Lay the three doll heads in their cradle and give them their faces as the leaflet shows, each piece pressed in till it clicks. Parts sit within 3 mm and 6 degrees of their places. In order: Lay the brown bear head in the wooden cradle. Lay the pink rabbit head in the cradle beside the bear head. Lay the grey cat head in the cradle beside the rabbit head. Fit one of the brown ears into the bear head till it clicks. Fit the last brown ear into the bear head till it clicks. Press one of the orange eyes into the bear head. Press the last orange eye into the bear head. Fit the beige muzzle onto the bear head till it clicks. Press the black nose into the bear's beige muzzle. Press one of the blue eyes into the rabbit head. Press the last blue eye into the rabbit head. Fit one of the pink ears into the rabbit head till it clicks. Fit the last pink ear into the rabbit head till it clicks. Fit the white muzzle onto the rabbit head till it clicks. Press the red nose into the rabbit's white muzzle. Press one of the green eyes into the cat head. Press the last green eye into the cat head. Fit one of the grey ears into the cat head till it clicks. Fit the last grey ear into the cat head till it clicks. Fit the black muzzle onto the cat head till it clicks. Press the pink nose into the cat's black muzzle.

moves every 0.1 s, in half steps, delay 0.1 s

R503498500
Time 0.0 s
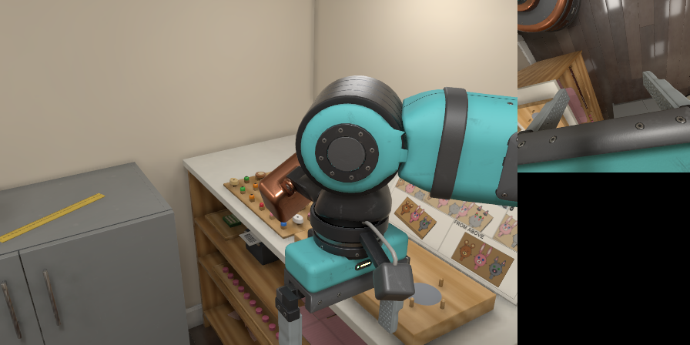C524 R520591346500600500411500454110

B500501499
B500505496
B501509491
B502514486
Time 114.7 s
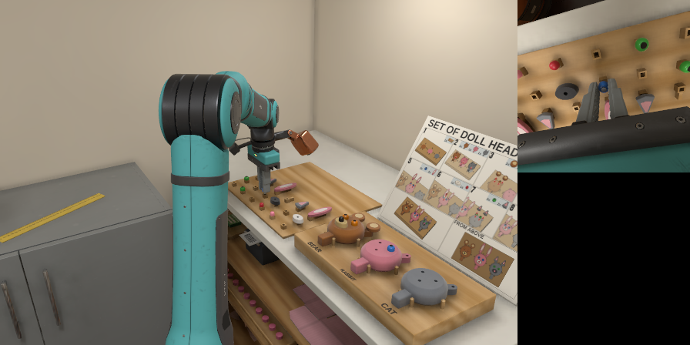C524 R503654569500600500453500588014

R523452461
R541458435
R556464414
R565470400
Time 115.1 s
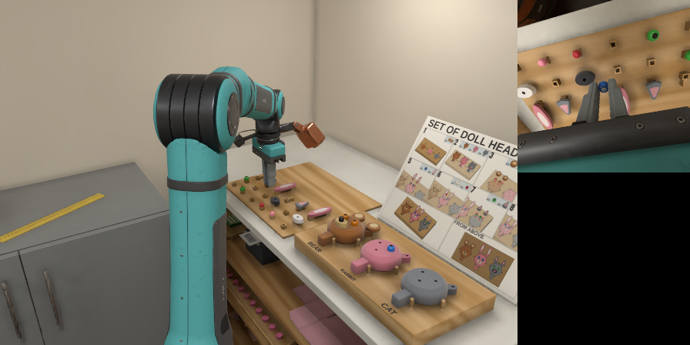C524 R509646559500600501453500588014

R569474396
R570474394
R569474396
R569474396
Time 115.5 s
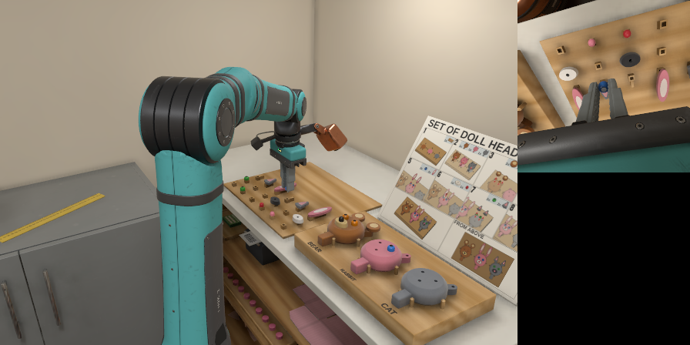C524 R522642540500600501453499588014

R570474394
R570472394
R570472394
R570474394
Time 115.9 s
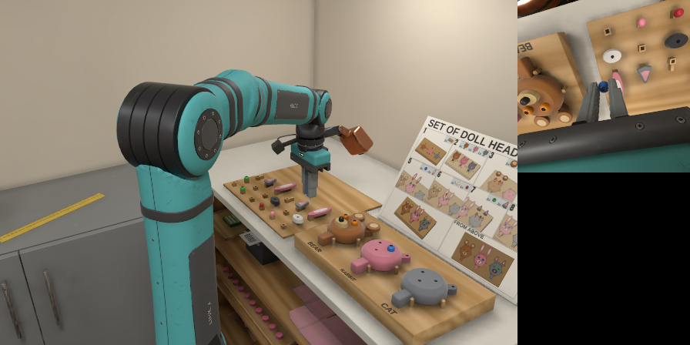C524 R534637522500600501453499588014

R570474394
R570476394
R570480394
R572488393
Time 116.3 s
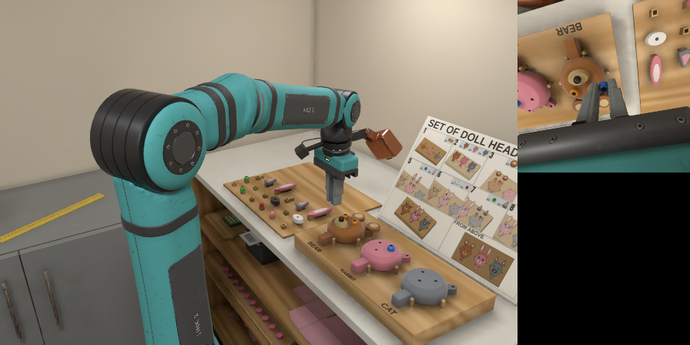C524 R547634503500600501453499588014

R572500393
R569508396
R566512399
R556514416
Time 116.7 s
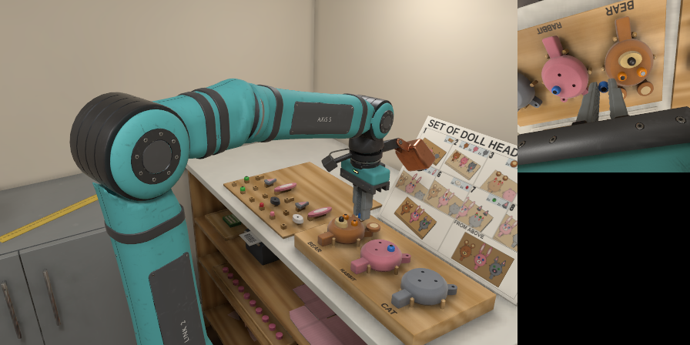C524 R559635484500600501453499588014

R540518442
R522516469
hold
R501502496
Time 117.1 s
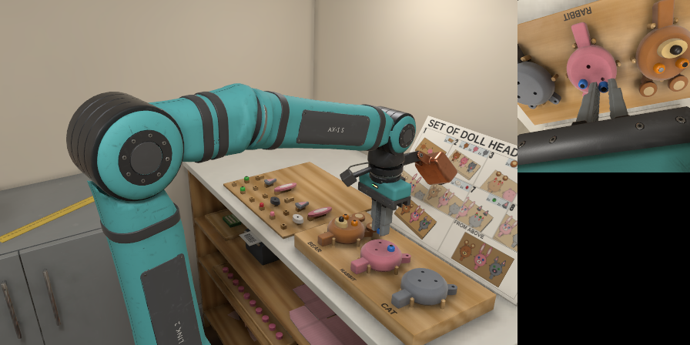C524 R565638476500600500453500588014

hold
R498498499
hold
R498502499
R498512499
R498520499
R498524499
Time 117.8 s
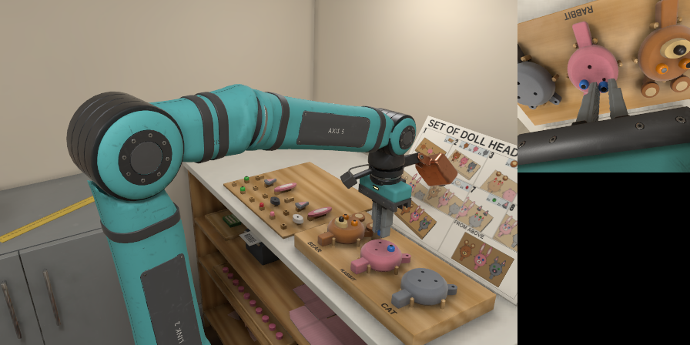C524 R565639476500600500453500588014

R498522499
R498520499
R500518500
R500516500
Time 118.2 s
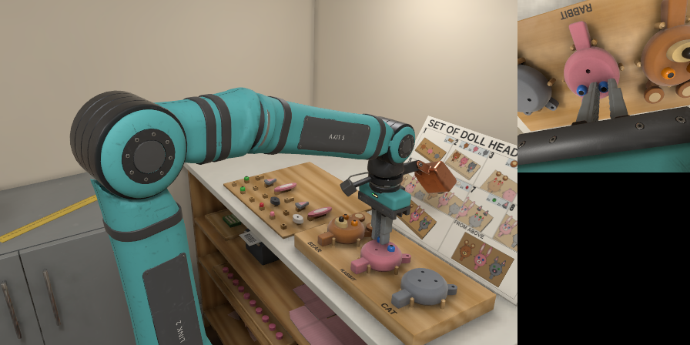C524 R565643476500600500453500588014

R498516499
hold
R498510499
R498502499
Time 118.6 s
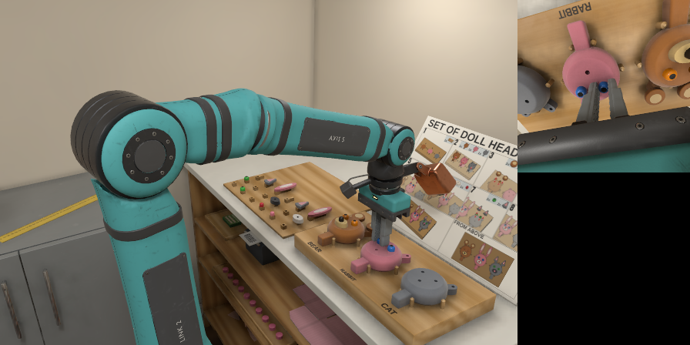C524 R565644476501600500453500588014

R498500499
hold
hold
R498500499500500500510
R498500499500500500507
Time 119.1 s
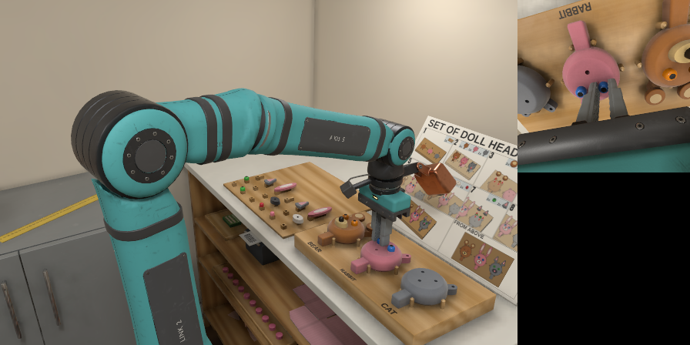C524 R565644476500600500453500588018

hold
hold
R498496499
R498488499
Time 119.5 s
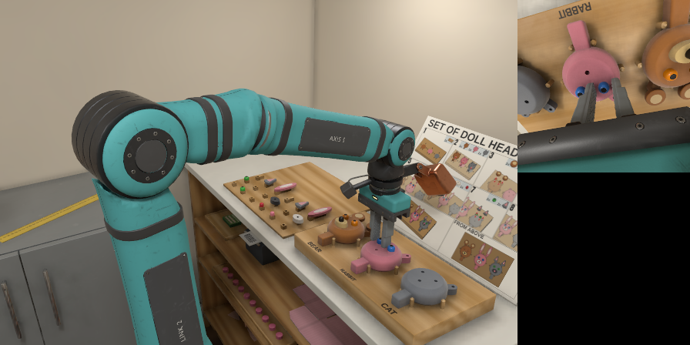C524 R565644476500600500453500588021

R498478499
R498468499
R497462503
R485462524
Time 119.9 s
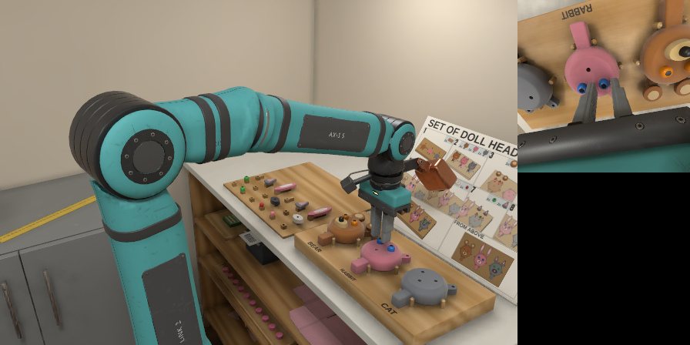C524 R565639476500600500453500588021

R471470552500500500513
R455480583
R445490603
R440496615
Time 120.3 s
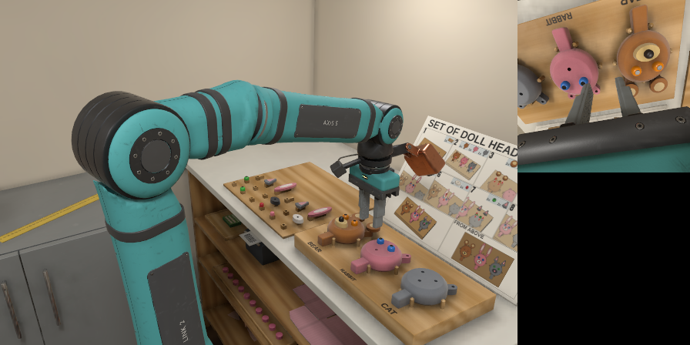C524 R558635489501600500453501588034

R438500618
R439510617
R439524614
R441538611
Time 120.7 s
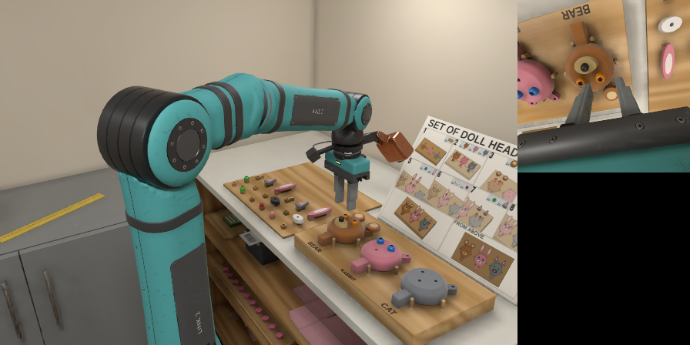C524 R548637511501600499453501588034

R443552606
R448560600
R451560590
R464550566
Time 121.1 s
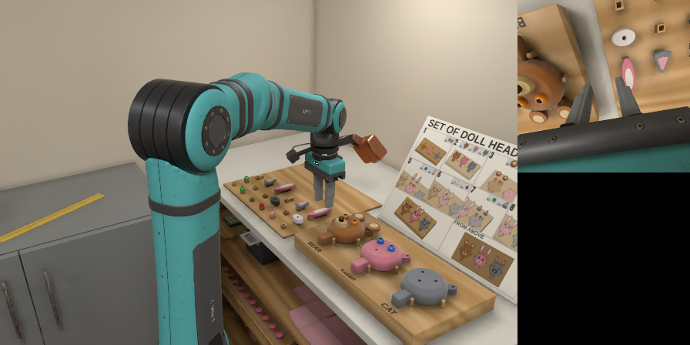C524 R538647529501600499453501588034

R476538543
R490520518
R495508506
hold
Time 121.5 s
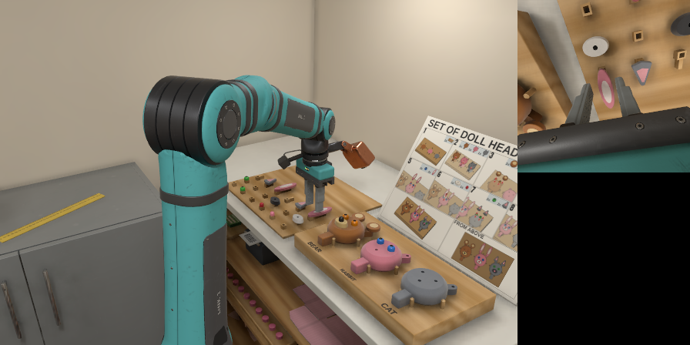C524 R535653535500600500453500588034

hold
hold
R500508497
R500518497
R500526497
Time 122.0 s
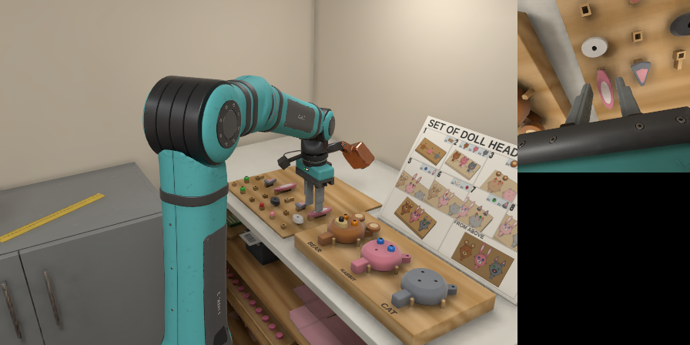C524 R535654535500600500453500588034

R500524497
R500516497
hold
hold
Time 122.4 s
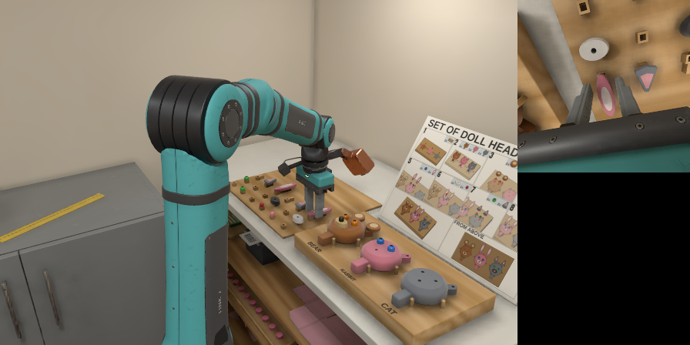C524 R535658535500600500453500588034

hold
R498498499500500500493
hold
hold
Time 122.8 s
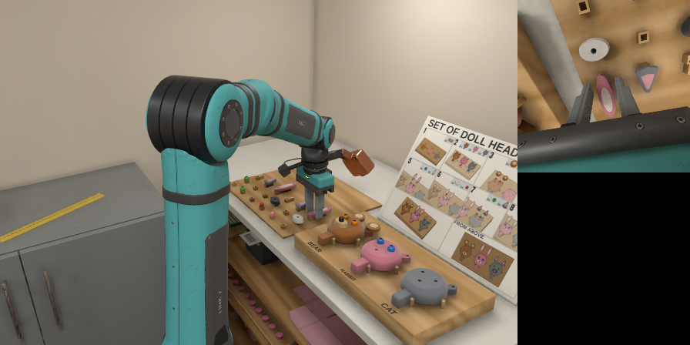C524 R535658535500600500453500588027

R500496497500500500493
hold
R500496497500500500493
R498498499
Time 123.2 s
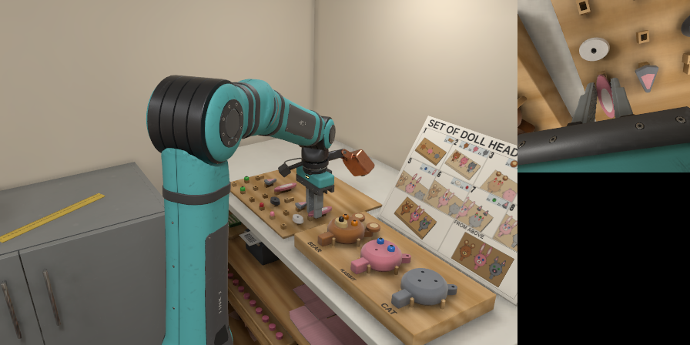C524 R535658535500600500453500588022

hold
R498496499
R498486499
R500474497
R500462497
R502452494
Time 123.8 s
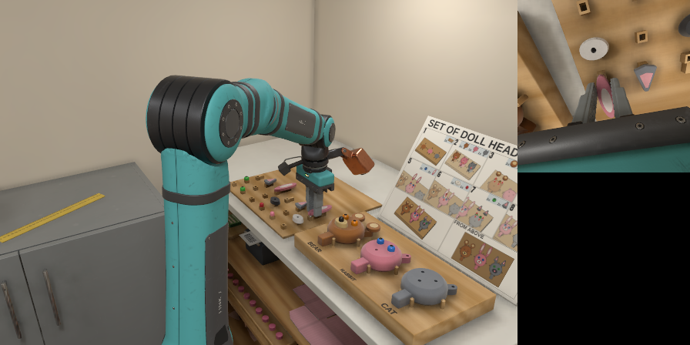C524 R535656535500600500453500588022

R515446476
R533442452
R554440425
R566442409
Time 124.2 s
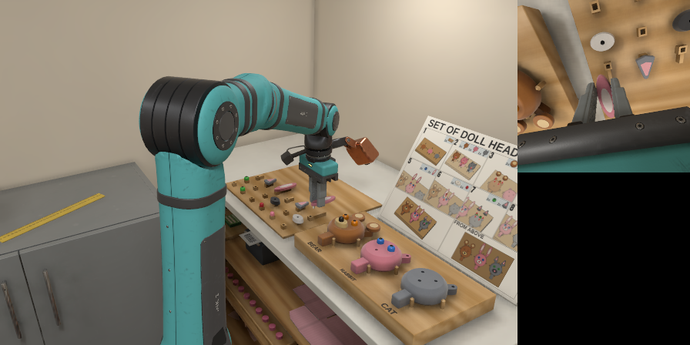C524 R539646530500600500453500588022

R571446400
R573452397
R577464392
R578478391
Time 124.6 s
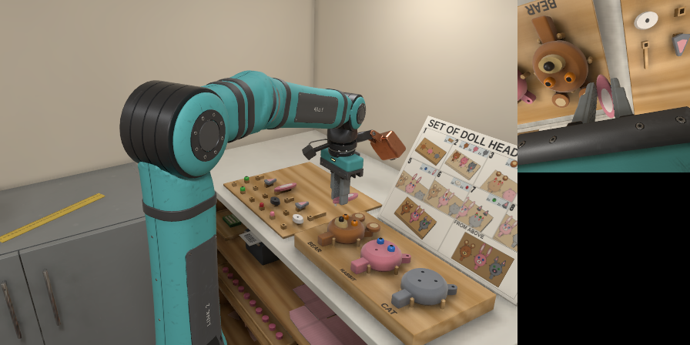C524 R552637512500600501453499588022

R580492389
R580502389
R581506388
R580508389
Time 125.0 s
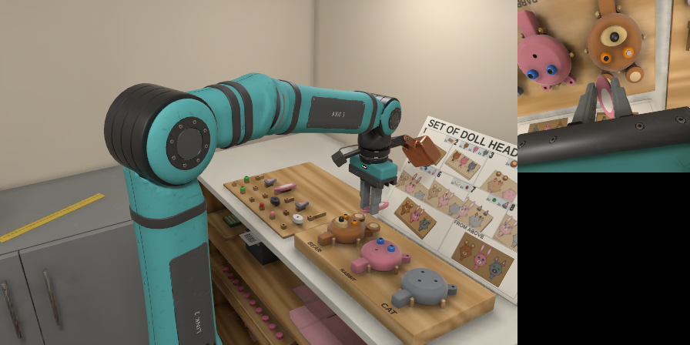C524 R567636493500600501453499588022

R576514394
R567520407
R545528436
R523534467
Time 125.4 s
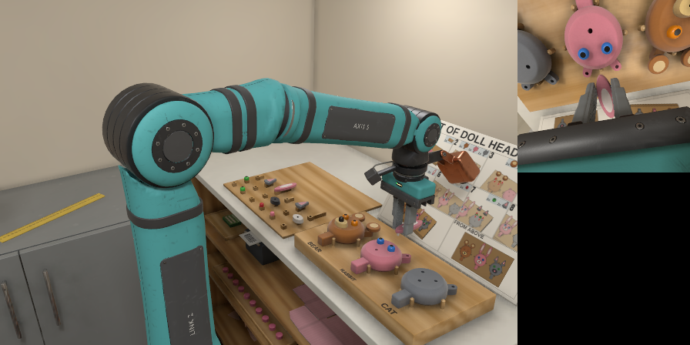C524 R580639475500600501453499588022

R506526490
hold
hold
hold
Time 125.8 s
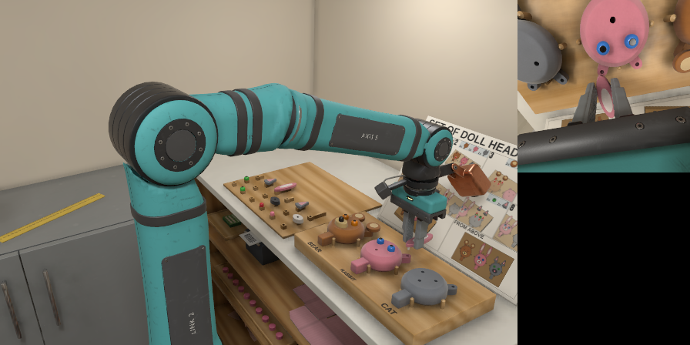C524 R582643472500600500453500588022

R498508499500502500500
R498518499500504500500
R498524499
R498522499
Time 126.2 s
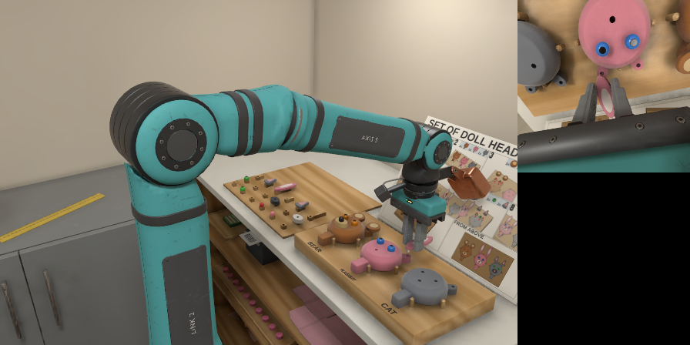C524 R582646472500600500455500589022

R498518499
R498512499
R498506499
hold
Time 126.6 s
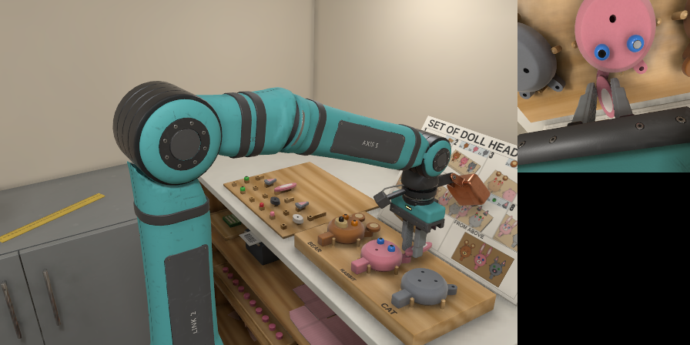C524 R582649472500600500455500589022

hold
hold
R498498499500500500510
R498498499500500500507
hold
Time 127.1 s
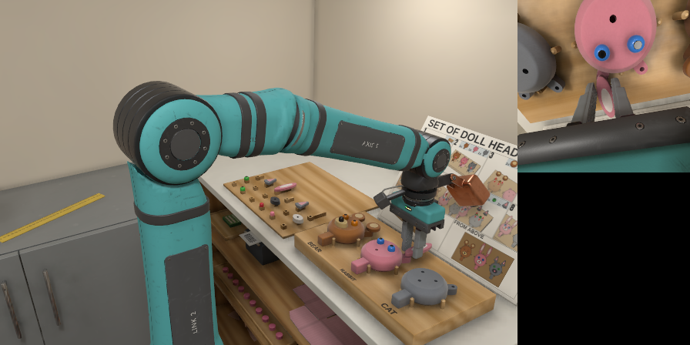C524 R582649472500600500455500589029

hold
R498488499
R498474499
R495470496
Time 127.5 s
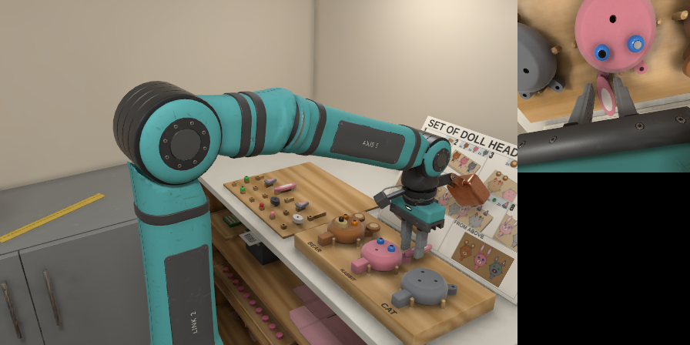C524 R582647472500600500455500589029

R489480491
R488494490
R491498492
hold
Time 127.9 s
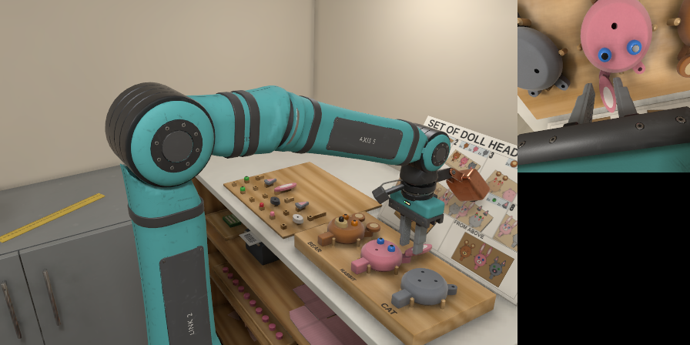C524 R580645471500600500455500589029

hold
R498498499500500500493
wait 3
R498498499500500500493
R498498499500500500493
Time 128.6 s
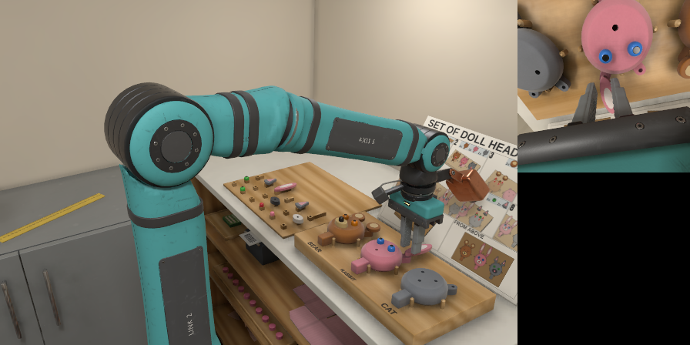C524 R580645471500600500455500589018

R498498499500500500493
R497498500500500500494
R497498500501500498496
R498498499501500498497
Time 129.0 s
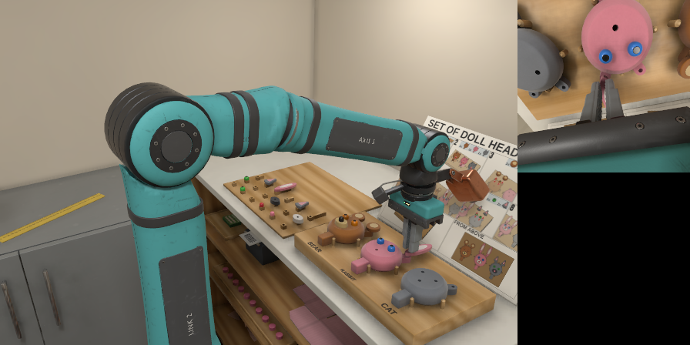C524 R580645471500600500455500589005

hold
hold
R498504499
R498514499
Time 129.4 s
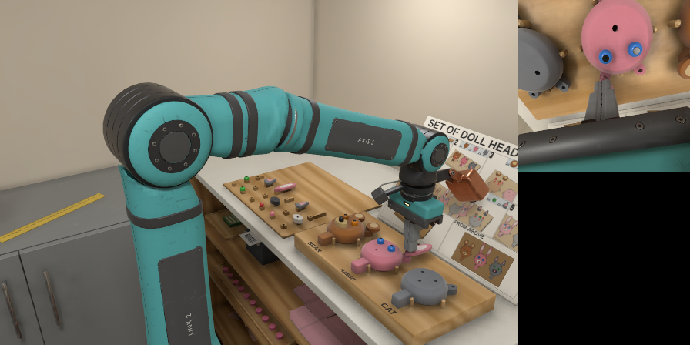C524 R580645471501600500455500589000

R498522499
R498524499
R498520499
hold
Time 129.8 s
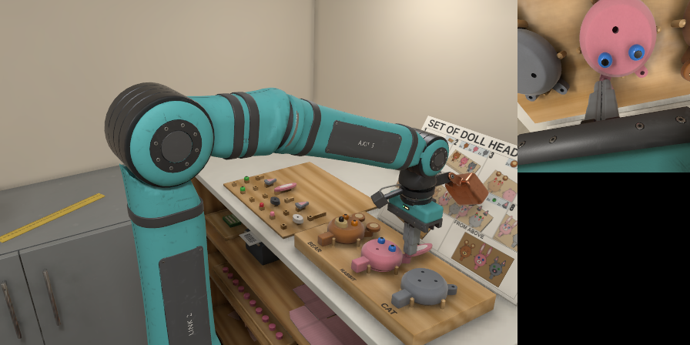C524 R580647471501600500455500589000

hold
R497508500
R497498500
R497480500500500500500
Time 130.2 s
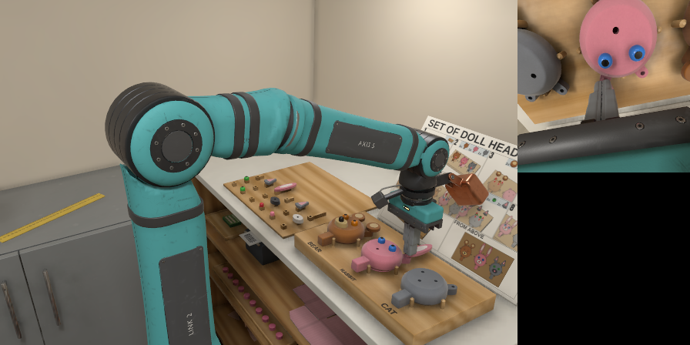C524 R580647471500600500455500589000

R497462503
R488446516
R474446536500500500534
R455462564
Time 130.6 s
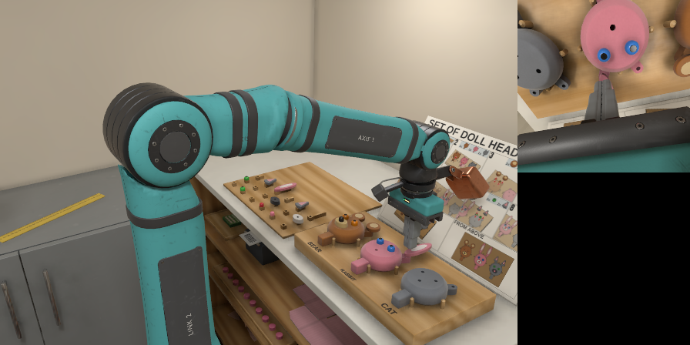C524 R579641473500600500455500589000

R441480589
R431494604
R430498609
R427498609
